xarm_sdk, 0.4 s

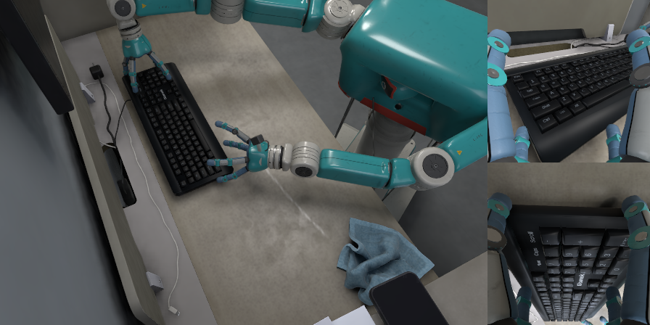R 518 -651 792, 13 29 -95, -36 90 22, 126, tips 0 -72 123, 69 0 125, 0 72 123, -72 0 123. L 618 -288 828, 44 -89 -12, -49 -35 80, 126, tips 0 73 123, 73 0 123, 0 -76 122, -73 0 123. Camera 1003 77 1642, -42 -31 -85, -60 80 0
right.set_servo_cartesian([518.0, -650.5, 792.3, 166.7, 13.0, -161.2])
right.set_gripper_position(850)
right.move_thumb(0.0, -72.0, 123.2)
right.move_index(68.8, 0.0, 124.7)
right.move_middle(0.0, 72.4, 123.3)
right.move_ring(-72.4, 0.0, 123.3)
left.set_servo_cartesian([618.4, -287.8, 828.3, 98.2, -36.1, 21.6])
left.set_gripper_position(850)
left.move_thumb(0.0, 72.6, 123.2)
left.move_index(72.8, 0.0, 123.1)
left.move_middle(0.0, -75.5, 121.8)
left.move_ring(-72.8, 0.0, 123.1)

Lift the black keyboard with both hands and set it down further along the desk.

right.set_servo_cartesian([522.0, -643.5, 779.9, 166.0, 13.8, -159.8])
right.set_gripper_position(775)
right.move_thumb(0.0, -44.8, 129.3)
right.move_index(57.5, 0.0, 127.8)
left.set_servo_cartesian([603.9, -295.9, 819.9, 95.1, -34.6, 21.2])
left.set_gripper_position(777)
left.move_thumb(0.0, 72.7, 123.1)
left.move_middle(0.0, -29.5, 128.5)
